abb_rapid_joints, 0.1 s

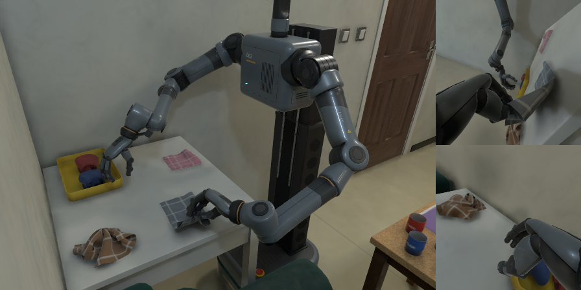R joints 53 36 -66 85 32 -58 67, 678 -51 881, 0 10 -100, 100 5 1, 42, tips 17 18 123, 26 76 125, 6 76 125, -15 76 121. L joints -1 43 -13 77 -46 59 41, 537 254 868, 63 -46 -63, 3 82 -57, 0, tips 15 -41 123, 24 -52 125, 6 -50 126, -13 -48 121. Torso joints 686. Base. Camera 861 925 1477, -46 -76 -46, -86 51 0
T_ROB_R: MoveAbsJ [53.0,35.8,-65.6,84.8,32.2,-57.5,66.8], vmax, fine, tool0;
T_ROB_R: g_MoveTo 41.7;
T_ROB_R: Set_thumb [16.7,17.8,123.4];
T_ROB_R: Set_index [26.2,76.1,124.7];
T_ROB_R: Set_middle [5.6,75.8,124.8];
T_ROB_R: Set_ring [-15.2,76.0,121.1];
T_ROB_L: MoveAbsJ [-0.7,42.6,-12.7,77.0,-45.6,59.2,40.8], vmax, fine, tool0;
T_ROB_L: g_MoveTo 0.0;
T_ROB_L: Set_thumb [15.0,-40.9,122.9];
T_ROB_L: Set_index [23.9,-51.5,125.3];
T_ROB_L: Set_middle [5.6,-49.8,126.1];
T_ROB_L: Set_ring [-12.6,-47.9,121.1];
Set_torso [685.9];
Set_base [0.0,0.0,0.0];

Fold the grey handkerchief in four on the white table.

T_ROB_R: g_MoveTo 41.9;
T_ROB_R: Set_thumb [16.3,17.3,123.4];
T_ROB_R: Set_index [26.5,76.2,124.7];
T_ROB_R: Set_middle [5.6,75.5,124.7];
T_ROB_R: Set_ring [-15.5,76.1,121.1];
T_ROB_L: MoveAbsJ [-2.1,46.9,-14.1,86.4,-51.6,51.1,45.9], vmax, fine, tool0;
T_ROB_L: Set_thumb [22.6,-76.8,102.7];
T_ROB_L: Set_index [21.7,-26.9,112.7];
T_ROB_L: Set_middle [5.6,-35.8,118.1];
T_ROB_L: Set_ring [-12.7,-47.8,121.1];
